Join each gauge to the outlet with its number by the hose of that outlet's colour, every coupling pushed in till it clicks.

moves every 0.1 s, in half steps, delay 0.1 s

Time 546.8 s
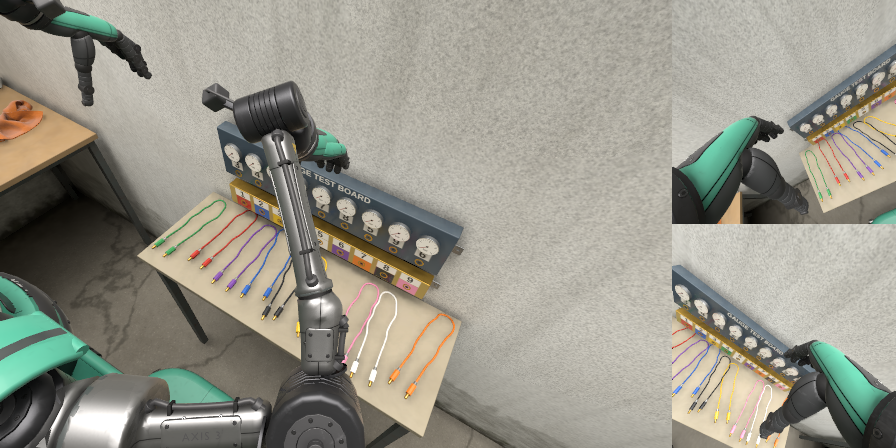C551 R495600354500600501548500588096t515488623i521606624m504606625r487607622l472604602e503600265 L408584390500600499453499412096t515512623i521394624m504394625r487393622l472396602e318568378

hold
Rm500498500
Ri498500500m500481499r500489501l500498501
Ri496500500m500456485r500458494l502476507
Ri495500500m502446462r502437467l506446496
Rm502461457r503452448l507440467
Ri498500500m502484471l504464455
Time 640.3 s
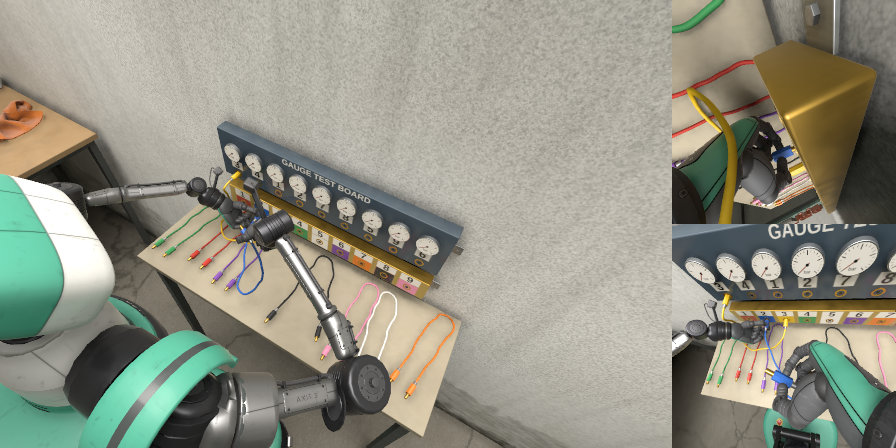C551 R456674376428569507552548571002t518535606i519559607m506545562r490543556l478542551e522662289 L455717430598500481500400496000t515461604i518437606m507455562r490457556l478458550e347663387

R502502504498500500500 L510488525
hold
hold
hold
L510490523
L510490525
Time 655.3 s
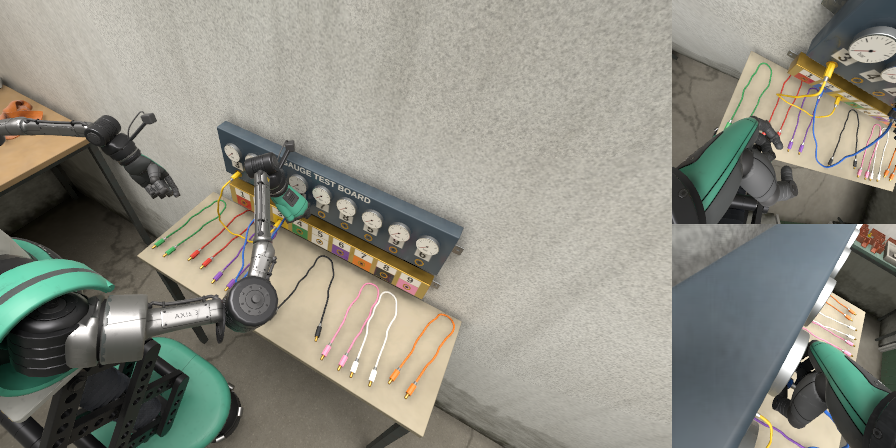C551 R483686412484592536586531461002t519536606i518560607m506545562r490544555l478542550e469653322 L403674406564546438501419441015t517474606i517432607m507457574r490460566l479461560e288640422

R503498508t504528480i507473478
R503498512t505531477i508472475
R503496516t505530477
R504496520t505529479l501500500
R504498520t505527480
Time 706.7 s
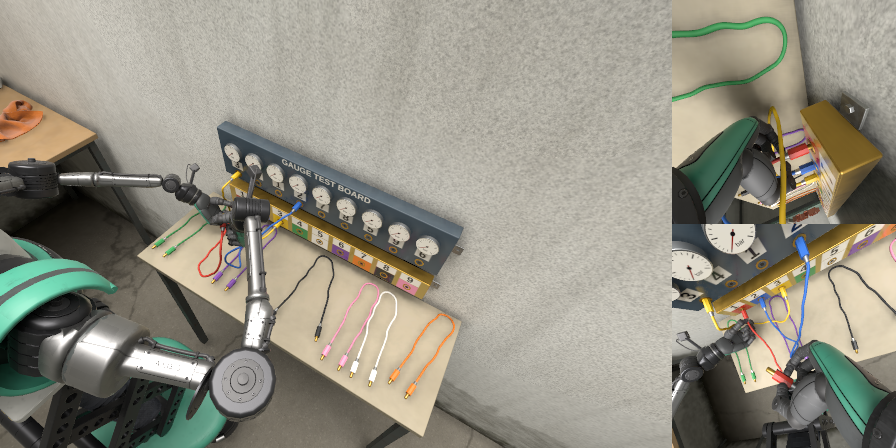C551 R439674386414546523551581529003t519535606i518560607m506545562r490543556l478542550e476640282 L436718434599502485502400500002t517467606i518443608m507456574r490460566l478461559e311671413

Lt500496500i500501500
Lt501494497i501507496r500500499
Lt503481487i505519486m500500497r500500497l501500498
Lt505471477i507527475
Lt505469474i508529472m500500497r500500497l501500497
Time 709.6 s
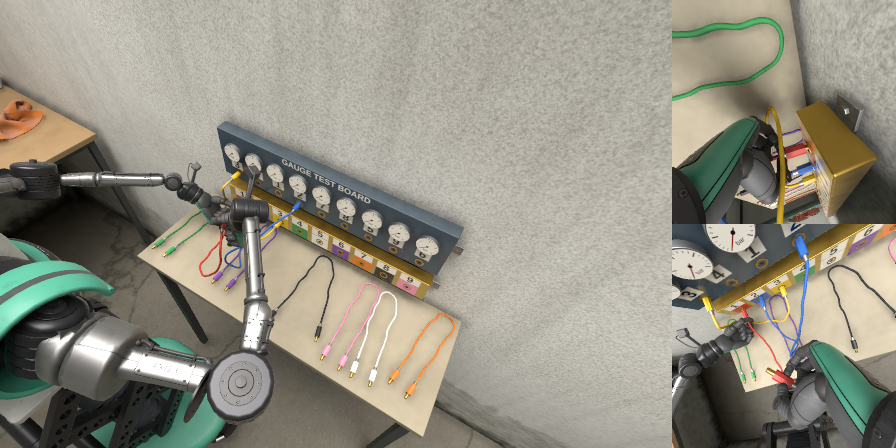C551 R438673385414546523551581529003t518535606i518560607m506545562r490543556l478542550e476640282 L437718435599503485503400501000t516459603i519443607m507455563r490457556l478458551e314671413

L511494533
hold
L511494533
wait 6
L511494537
L513492539
L513492541
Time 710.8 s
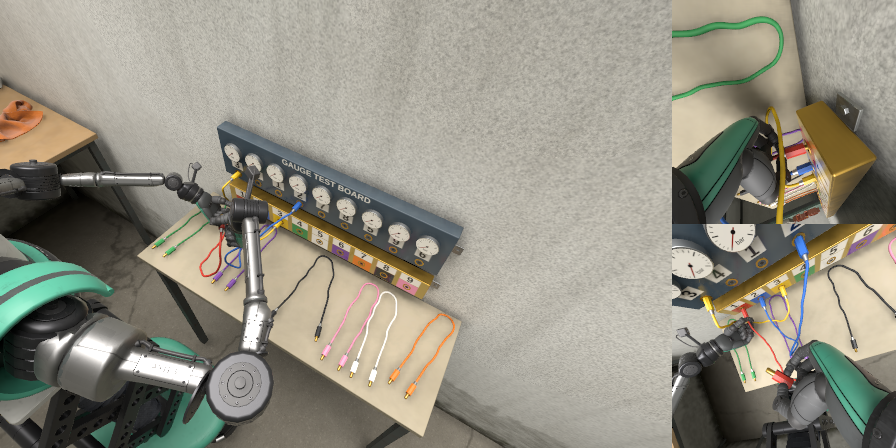C551 R438673384414546523551580530003t518535606i518560607m506545562r490543556l478542550e476640282 L437718435599503485503400501000t516459603i519443606m507455563r490457556l478458551e314671413

L514492543
L514492543
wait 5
L514492543
L514490543
L514486543
L512488545
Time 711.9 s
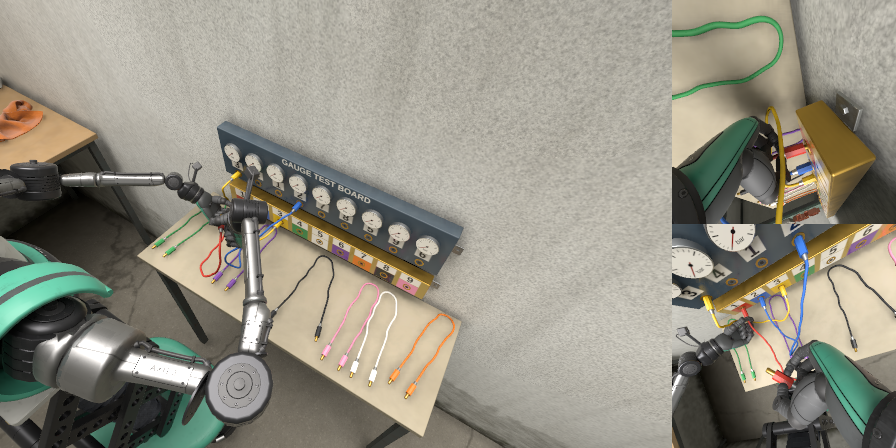C551 R438673384414546523552580530003t518535606i518560607m506545562r490543556l478542550e476640282 L437718435599503485504400501000t515458603i519442606m507455563r490457556l478458551e315671413

L510490545
L508494546
L508496546
L510498543
L512500543
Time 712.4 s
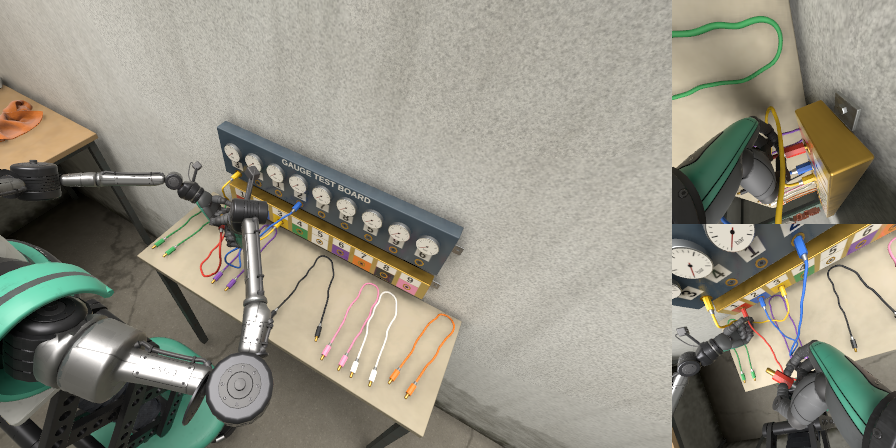C551 R438673384414546523552580530003t518535606i518560607m506545562r490543556l478542550e476640282 L437718436599503485503400501000t515458603i519442606m507455563r490457556l478458551e315671413

L513500541
L515500541
L517496541
L517494541t507475480l500500499
L515492541
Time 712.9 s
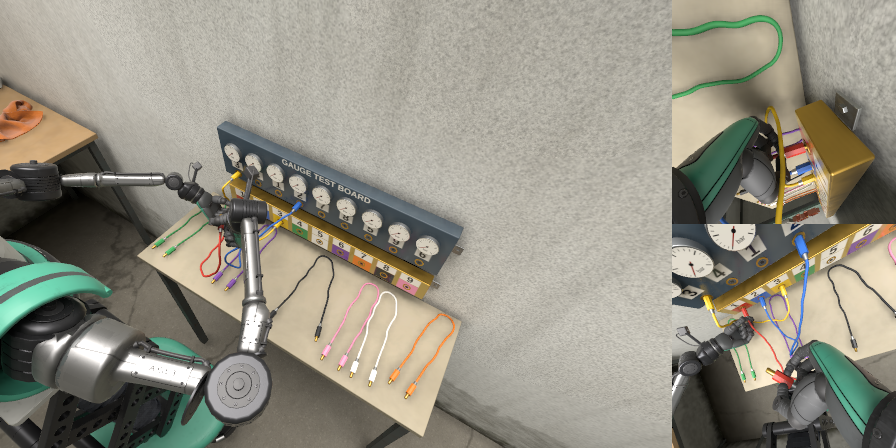C551 R438673384414547523552580530003t518535606i518560607m506545562r490543556l478542550e476640282 L437718435599503485504400501000t515458602i519442606m507455563r490457556l478458551e315671413

L513488541
L512488543
L510488543
L512492543
L512496543
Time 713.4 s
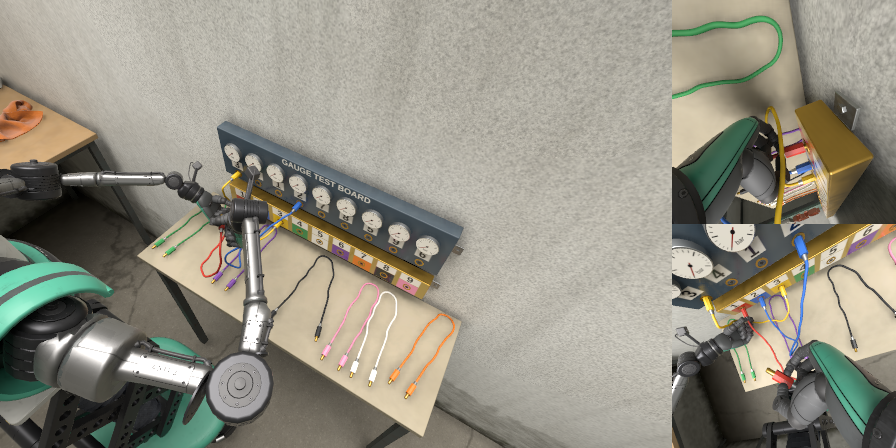C551 R438673384414546523551580530003t518535606i518560607m506545562r490543556l478542550e476640282 L437717436599503485504400502000t515458603i519441606m507455563r490456555l478458551e315671413

L511496541
Rt503511494i502490495
hold
hold
hold
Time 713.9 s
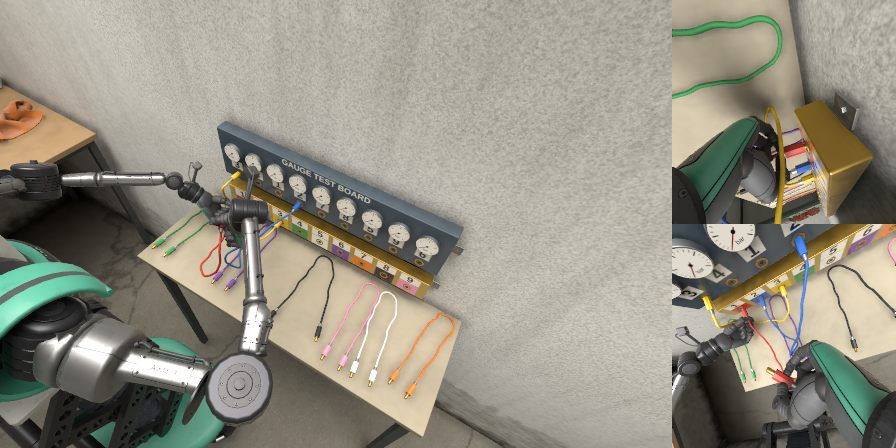C551 R438673384414546523552580530002t519535605i518560607m506545562r490543556l478542550e476640282 L437717436599503485504400501000t515458603i519441606m507455563r490456555l478458551e315671413

hold
hold
hold
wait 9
Rt502510496
hold
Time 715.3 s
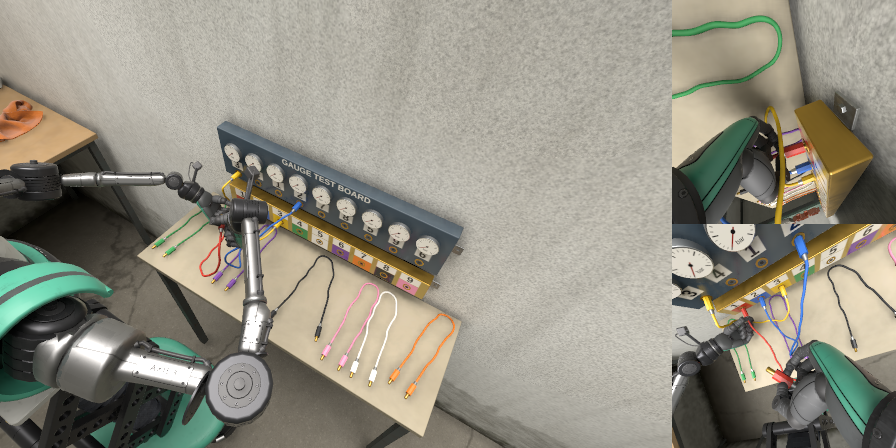C551 R438673384414546523552580530002t519535605i518560607m506545562r490543556l478542550e476640282 L437717436599503485504400501000t515458603i519441606m507455563r490456555l478458551e315671413

hold
hold
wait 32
Rt501510496i502489494
hold
hold
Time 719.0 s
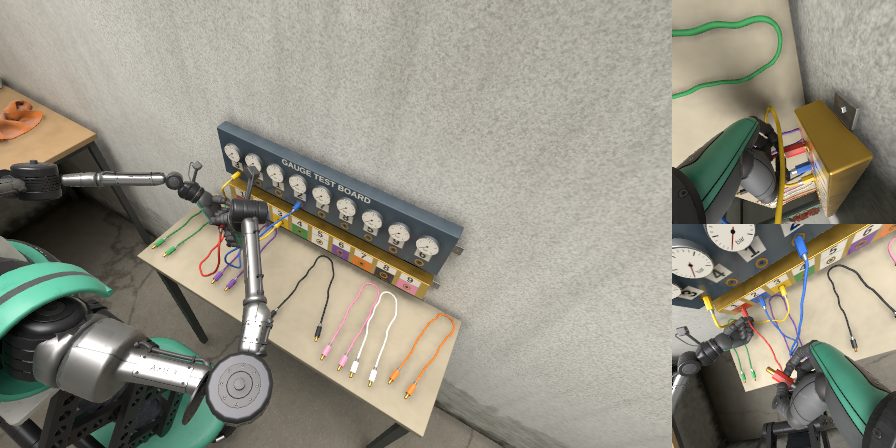C551 R438673384414546523552580530003t519535605i518560607m506545562r490543556l478542550e476640282 L437717436599503485504400501000t515458603i519441606m507455563r490456555l478458551e315671413

hold
hold
hold
hold
hold
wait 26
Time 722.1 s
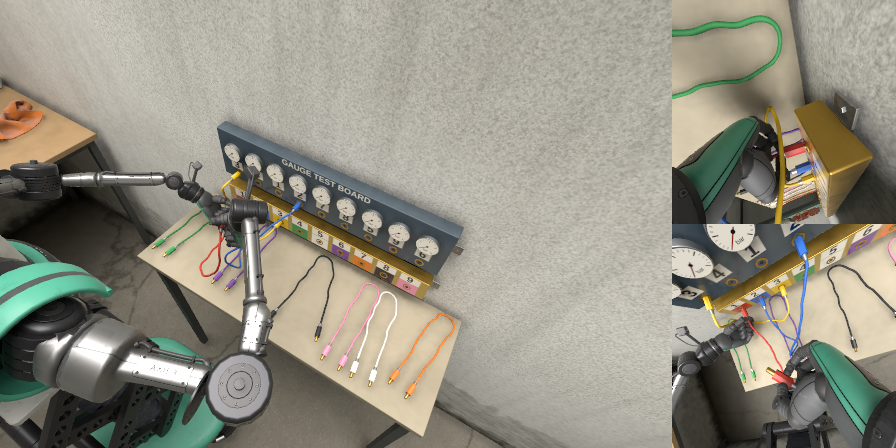C551 R438673384414546523552580530003t519535606i518560607m506545562r490543556l478542550e476640282 L437717436599503485504400501000t515458603i519441606m507455563r490456555l478458551e315671413

hold
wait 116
L511492541
L511490541
L511488541
L511486541
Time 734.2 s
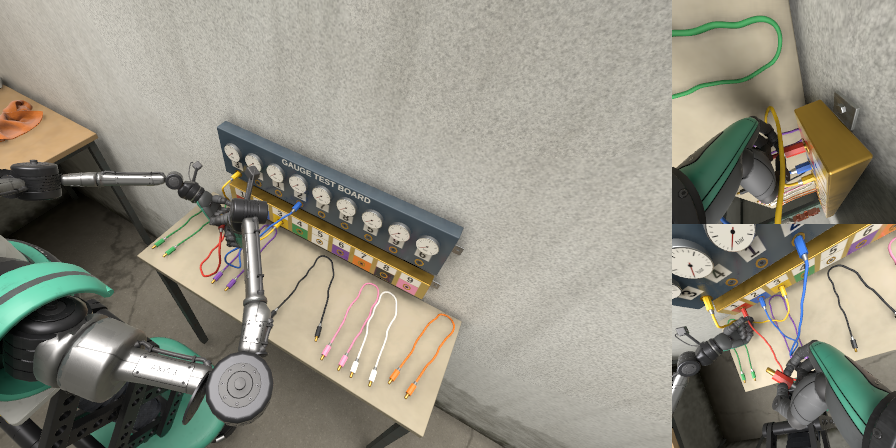C551 R438673384414546523551581529003t519535606i518560607m506545562r490543556l478542550e476640282 L437717436599503485504400501000t515458603i518441606m507455563r490456555l478458550e315671413

hold
hold
hold
hold
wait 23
R507502511498510498500 L506494528
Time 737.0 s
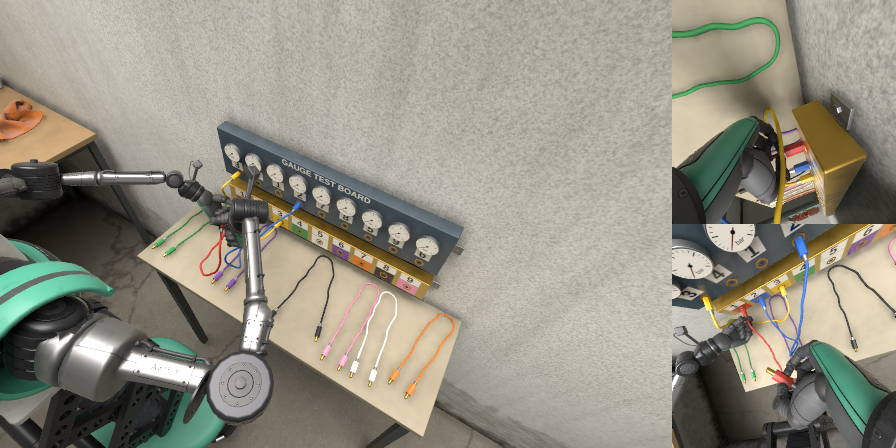C551 R438673384414546523551581529003t519535606i518560607m506545562r490543556l478542550e476640282 L437717436599503485504400502000t515458603i518441606m507455563r490456555l478458551e315671413

R511500515496520494500 L504498520t506480485i507529481m500500501r500501501l500500501
R518498523493532493500 L499502510t504494496i503513493m500501506r500502504l501502503
R522496528491540491500 L496504504t502511504i499495501m499501509r500501506l501502505
R529494532489550489500 L498504502t502514503i499489501m499499507r500502506l501502507e494496502
R531492536487556487500e505500540 Lt501516503i498487501m500500502r500501503
